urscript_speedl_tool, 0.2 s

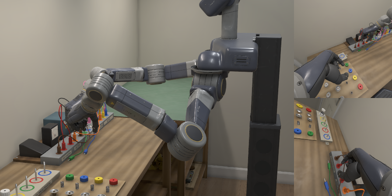R -297 549 1753, -6 100 -1, -83 -5 -56, 13, tips 15 27 124, 15 67 125, 6 43 74, -10 40 66, -21 39 59. L -196 448 1415, 20 87 46, 92 0 -40, 14, tips 14 -26 124, 15 -67 125, 7 -43 74, -10 -40 66, -21 -39 60. Base. Camera 681, 0 24 97, 100 0 0

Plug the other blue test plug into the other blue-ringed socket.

speedl(in_tool([-0.044, -0.095, 0.033, -0.08, 0.64, 0.77]), a=5) # right
rq_move(220) # right
set_thumb([0.000, 0.000, 0.000]) # right
set_index([0.000, 0.000, 0.000]) # right
set_middle([0.000, 0.000, 0.000]) # right
set_ring([0.000, 0.000, 0.000]) # right
set_little([0.000, 0.000, 0.000]) # right
speedl(in_tool([0.000, 0.000, 0.000, 0.00, 0.00, 0.00]), a=5) # left
rq_move(219) # left
set_thumb([0.000, 0.000, 0.000]) # left
set_index([0.000, 0.000, 0.000]) # left
set_middle([0.000, 0.000, 0.000]) # left
set_ring([0.000, 0.000, 0.000]) # left
set_little([0.000, 0.000, 0.000]) # left
set_base([0.000, 0.000, 0.00])
